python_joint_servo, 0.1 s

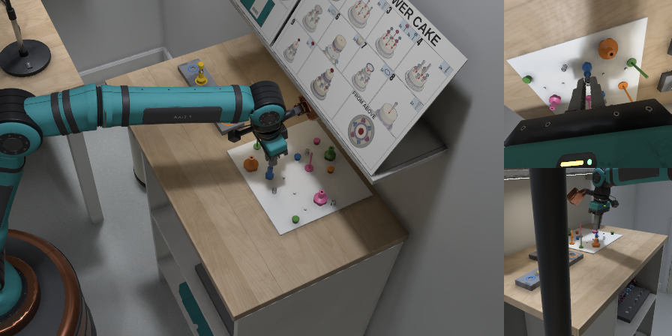R joints 17 17 81 2 73 -15, 830 -229 82, 14 0 -99, 5 100 0, 10. Camera 226 -1099 1415, 33 52 -79, 87 -48 4
arm.servo_j([0.299, 0.301, 1.419, 0.039, 1.281, -0.258])
arm.gripper.move(0.010)

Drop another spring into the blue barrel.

arm.servo_j([0.300, 0.302, 1.432, 0.039, 1.267, -0.259])
arm.gripper.move(0.000)
